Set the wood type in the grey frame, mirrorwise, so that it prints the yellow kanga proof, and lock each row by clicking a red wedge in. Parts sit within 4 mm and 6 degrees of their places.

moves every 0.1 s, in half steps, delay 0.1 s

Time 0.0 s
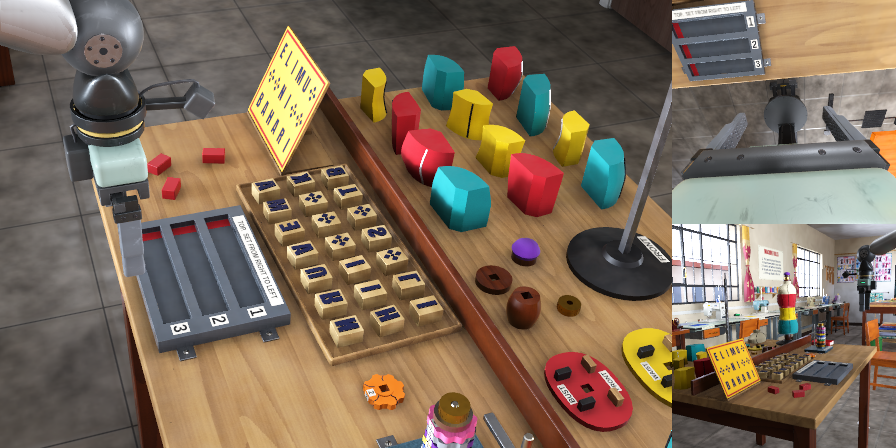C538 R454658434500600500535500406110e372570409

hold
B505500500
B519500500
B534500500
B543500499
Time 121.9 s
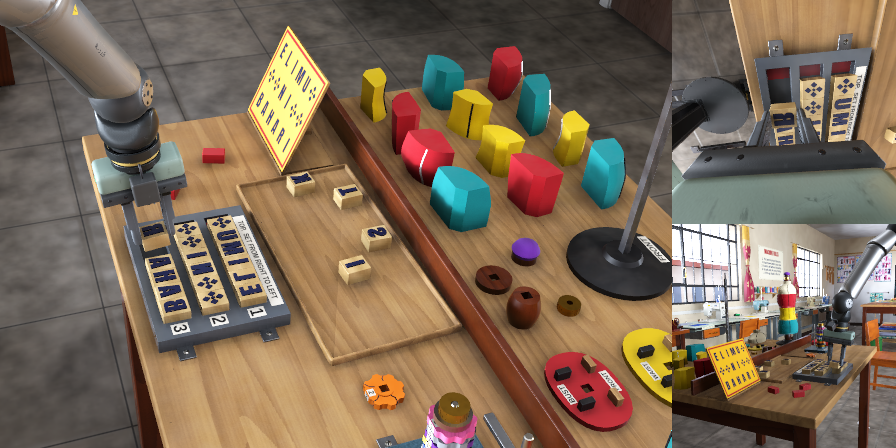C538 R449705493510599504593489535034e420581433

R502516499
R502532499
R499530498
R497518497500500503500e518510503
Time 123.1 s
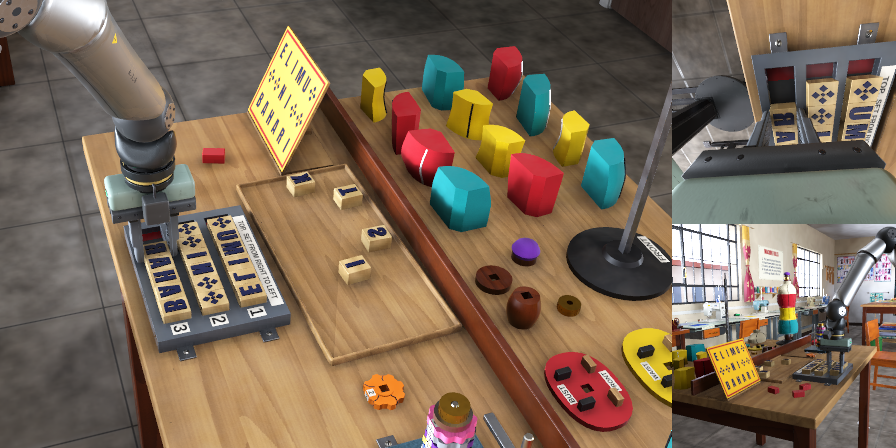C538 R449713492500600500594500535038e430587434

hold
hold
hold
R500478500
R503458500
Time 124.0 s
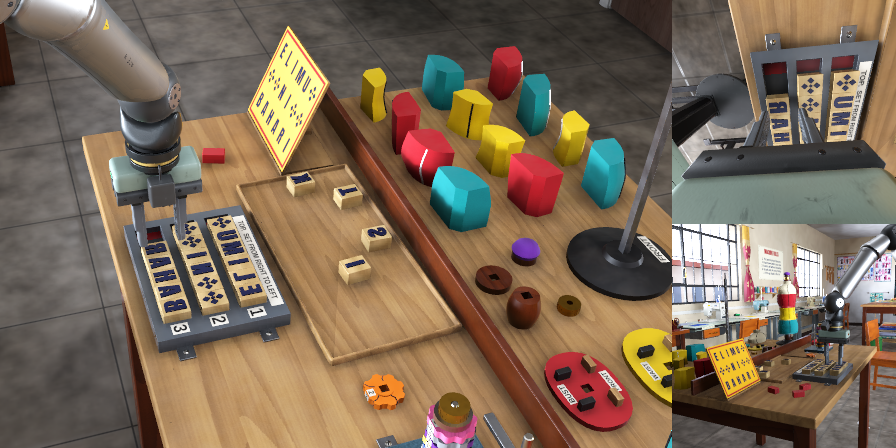C538 R455704492500600500593500536046e429585429

R591494498498496501500
R594498498500496500500
R596502497500496500500
R596500497
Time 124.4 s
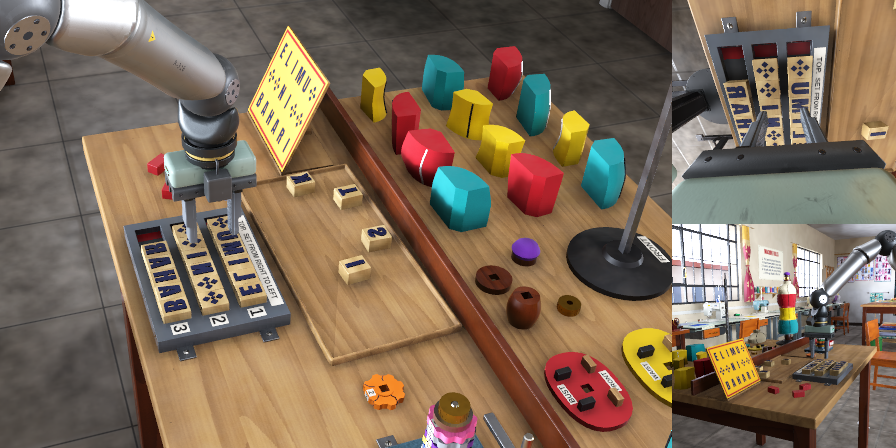C538 R475703492500600500592500538046e439592428

R597500499499498498500
R595500500500496497500
R595500500502496499500
R596502497500496500500
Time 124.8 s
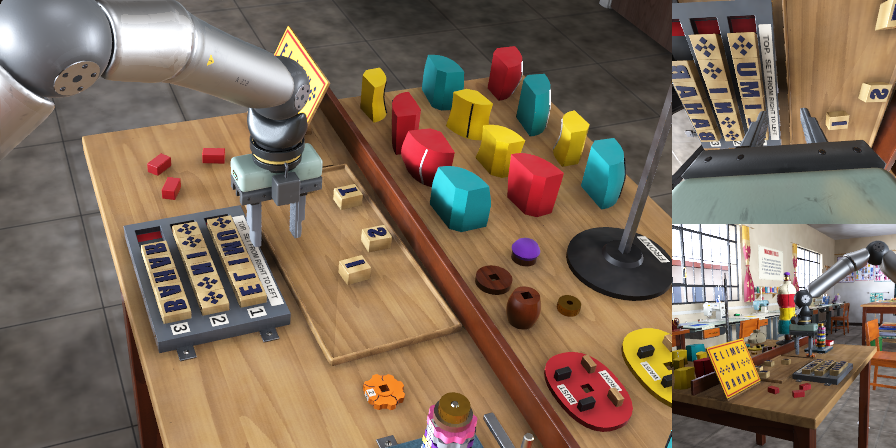C538 R496702491500600500591500541046e449602429

R590506497
R580510500502498499500
R560516501500498497500
R538520500499498498500
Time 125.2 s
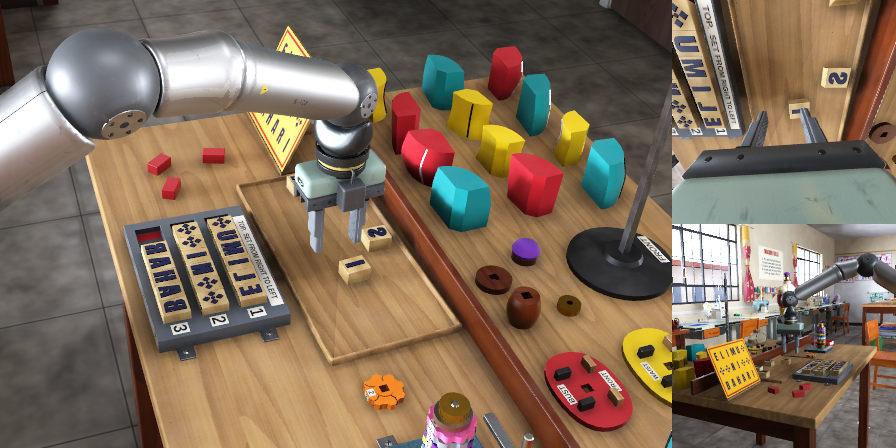C538 R515704491500600500591500542046e457613431

R518514501
hold
hold
R500500500
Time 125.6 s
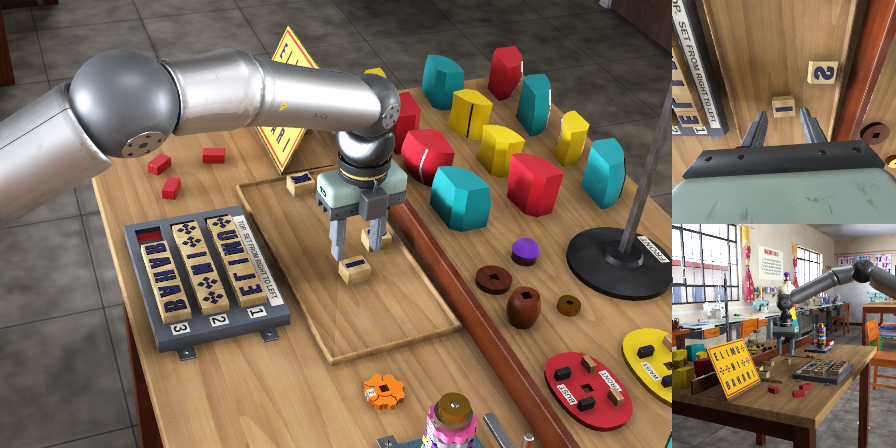C538 R519707491500600500590500543046e458616432

R500504500
R500522500
R500542500e513522497
R500540500
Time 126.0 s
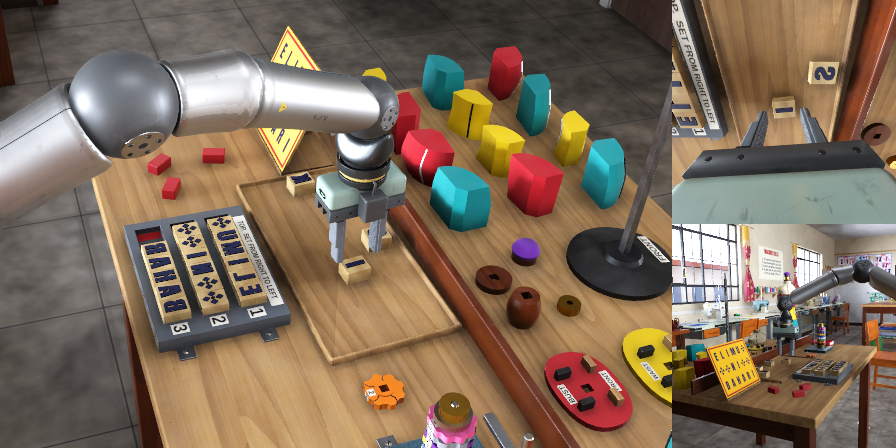C538 R519710491500600500590500543046e459618432

R500524500
R498510501
hold
R500500500
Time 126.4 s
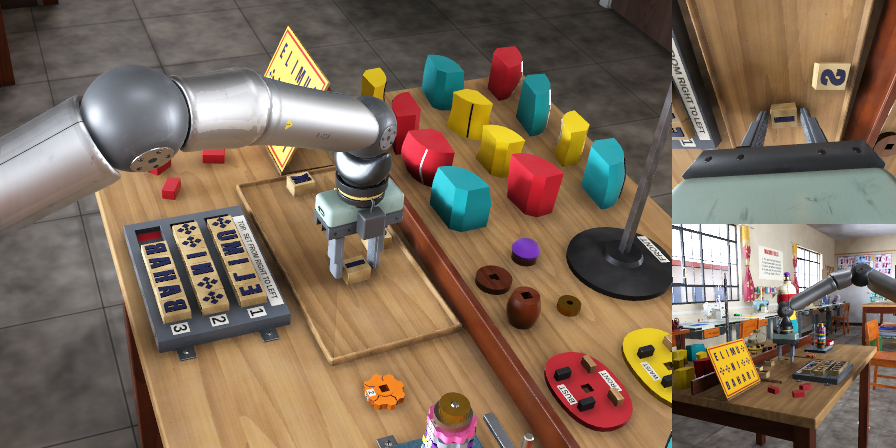C538 R519715491500600500590500543046e460620432

R500500500500500500479
hold
hold
hold
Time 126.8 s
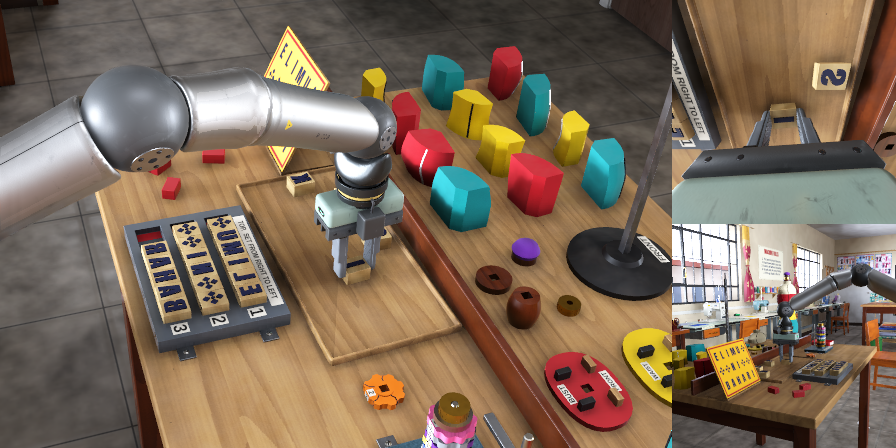C538 R519715491500600500590500543034e460620432

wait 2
R500476500
R498454501
R486448501502500499500
R467454504
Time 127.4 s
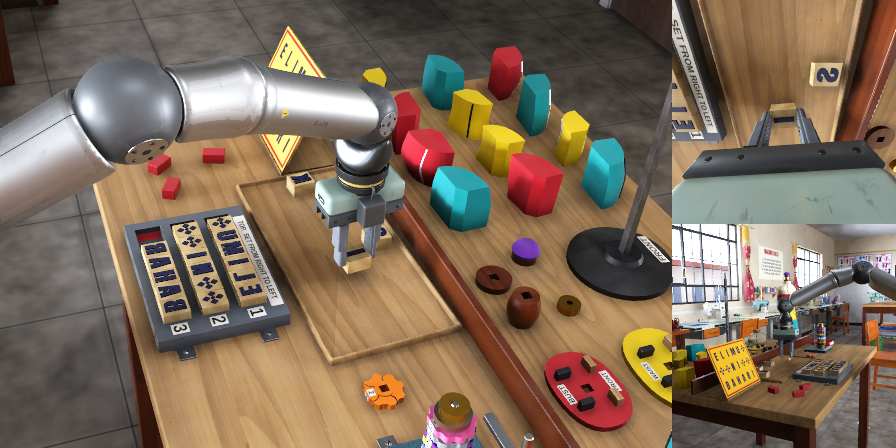C538 R518708491500600500590500543034e459617432

R439466508502502499500
R419480511500504497500
R406490512500504497500
R400498514500504497500
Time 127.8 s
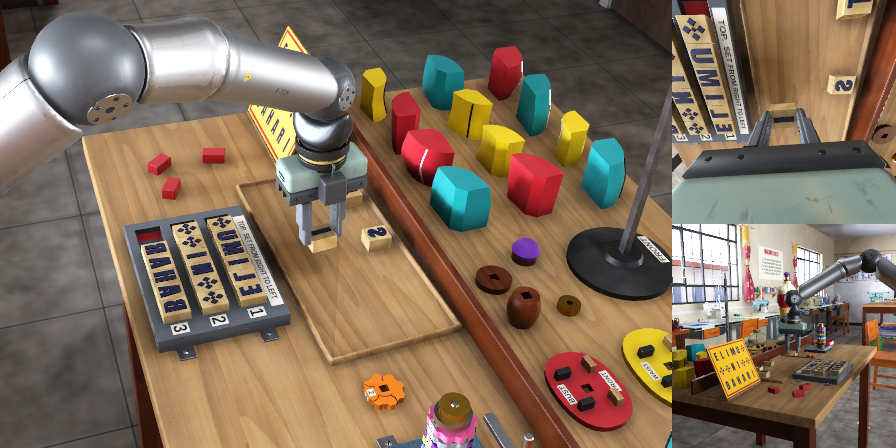C538 R501702493503600501591497541034e449602429

R400500514500502497500
R400500514503502497500
R401500511503504497500
R399500512500504497500
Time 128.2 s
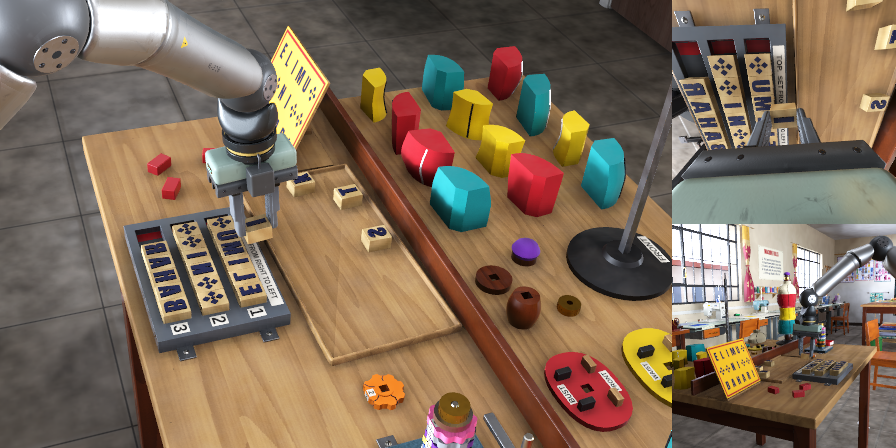C538 R478702496506600502592494539034e437592431

R400500514500504497500
R402500512502504496500
R406504512
R416508511502502499500
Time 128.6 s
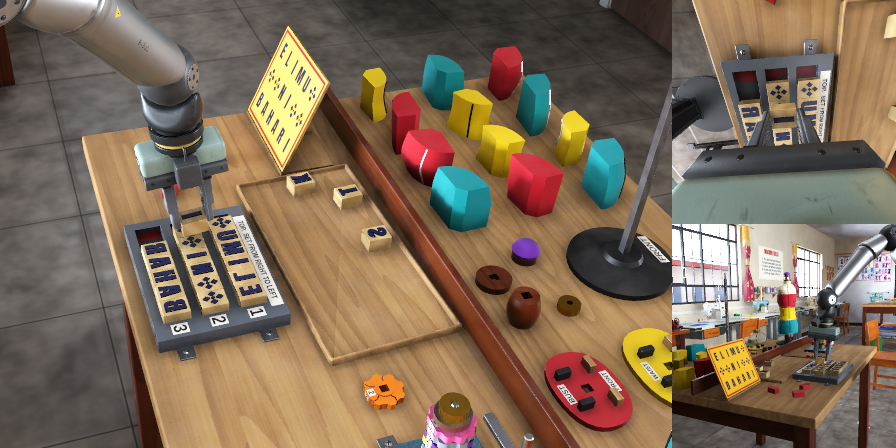C538 R456702499509600503593491536034e425584434

R438514509502502499500
R458516506
R480510504
hold
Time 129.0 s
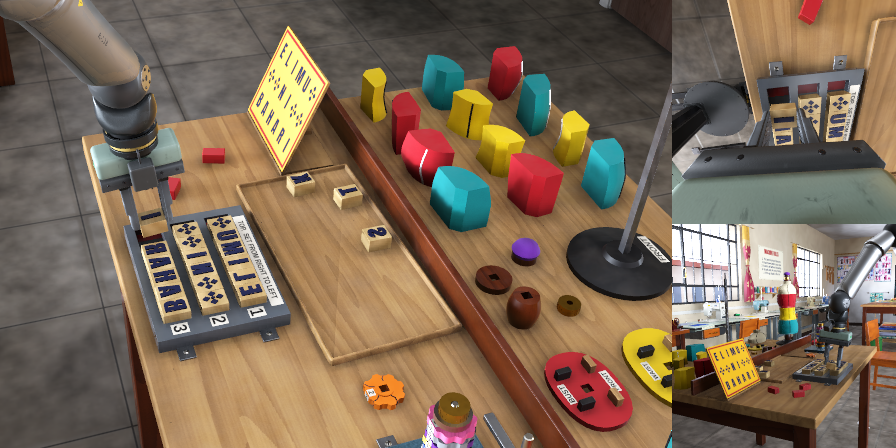C538 R446705500510599503593490535034e421583437

hold
hold
R500518500e512508506
R499534498e519516513
R499530498e511512514
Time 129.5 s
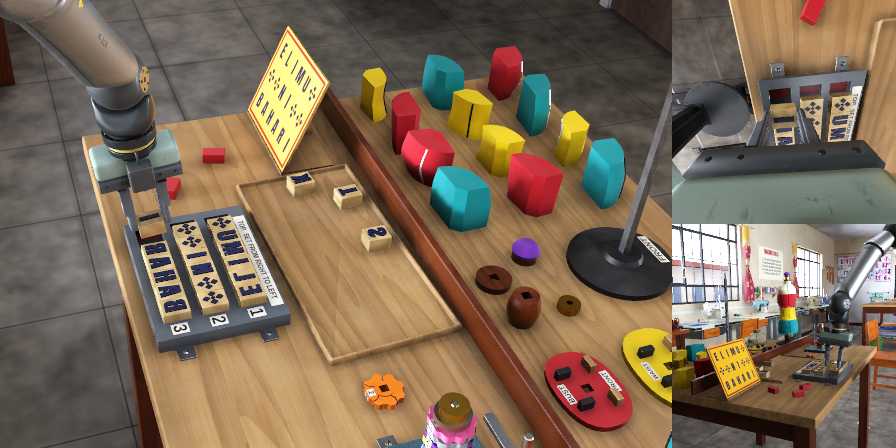C538 R446707500510599503593490535034e422584437

R496518495500502500500e509508508
R499514496496502508500e526514500
R502514496492500519500e543526496
R502512496495500517500
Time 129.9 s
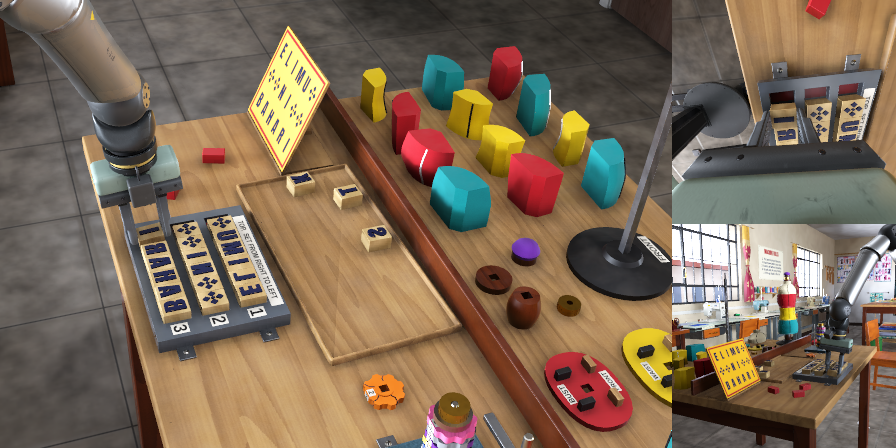C538 R446712500505600501594495535034e429588439

R502506496499500506510
R502502499500500500506
R502502499
hold
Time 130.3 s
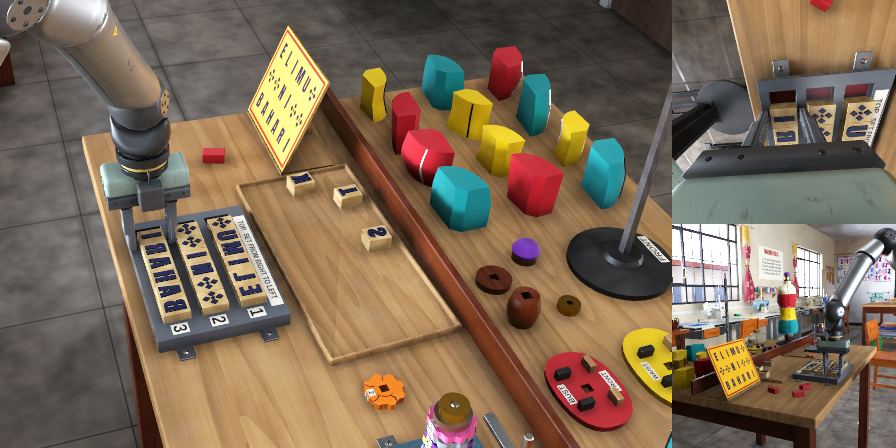C538 R447713499500600500594500535040e431589438

hold
hold
R500478500
R500458500500502500500
R501456507500510503500
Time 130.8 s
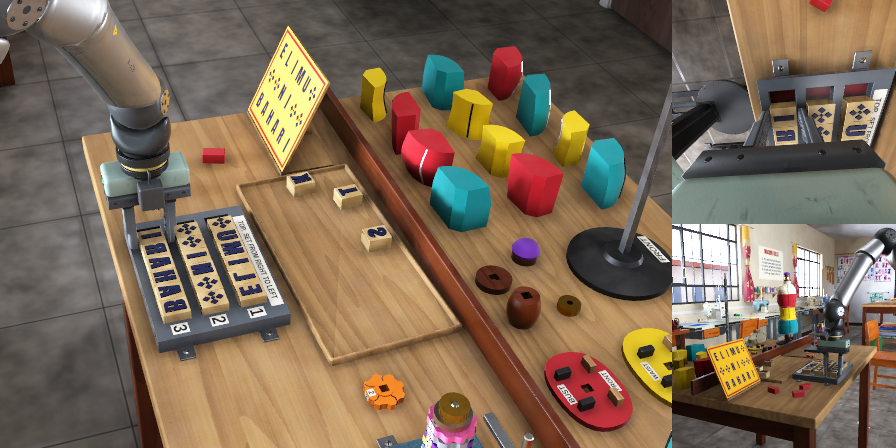C538 R447710499500600500594500535040e428587436

R503468516500522510515
R503478526500542516500
R503486536498558523500
R501494543496566527500
